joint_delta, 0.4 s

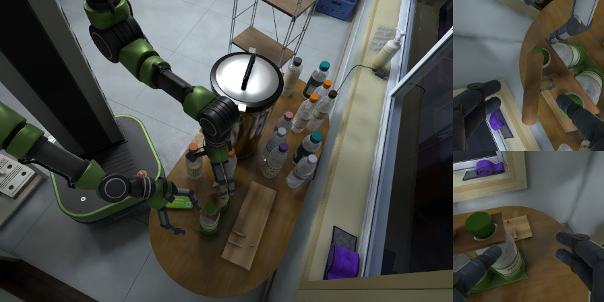R joints -42 22 34 97 -28 1, 530 222 649, 71 39 -59, 48 -88 0, 65, tips 0 -42 145, 12 41 147, -12 41 146. L joints 22 -2 96 0 -95 -31, 504 342 728, 62 -11 -78, -77 11 -63, 68, tips 0 43 146, 12 -42 147, -12 -42 147. Torso joints 596. Base. Camera 717 173 1435, -38 29 -88, 46 88 9

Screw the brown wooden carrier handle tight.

R500501498501500499501t500500500m500500500 L502541506487453492522t500511500i500489500m500489500
